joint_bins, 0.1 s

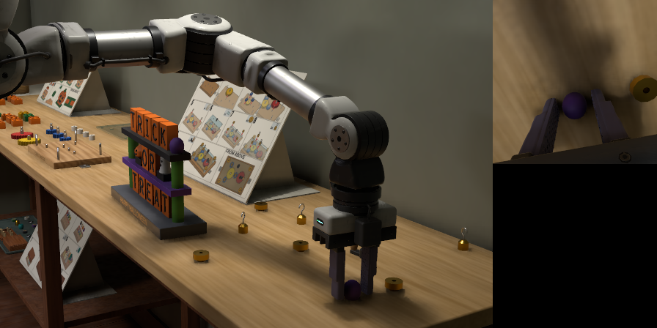R joints -6 93 107 93 88 73 11, 660 -338 16, 0 0 -100, 99 -13 0, 38. Torso joints 655. Base. Camera 16 -1101 434, 51 83 -23, 86 -52 0

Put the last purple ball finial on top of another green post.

128 128 128 128 128 128 128 0 128 128 128 128
